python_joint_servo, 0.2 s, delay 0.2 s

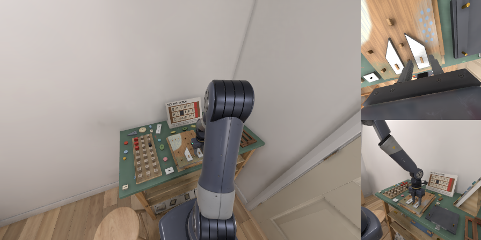R joints 23 32 107 0 42 -23, 396 -145 55, 0 0 -100, -1 -100 0, 44. Torso joints 517. Base. Camera 20 123 702, 71 -26 -65, -35 -94 0
arm.servo_j([0.408, 0.551, 1.860, 0.001, 0.735, -0.396])
arm.gripper.move(0.044)
torso.move(0.517)
base.move(0.000, 0.000, 0.000)

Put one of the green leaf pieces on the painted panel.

arm.servo_j([0.217, 0.560, 1.768, 0.000, 0.819, -0.231])
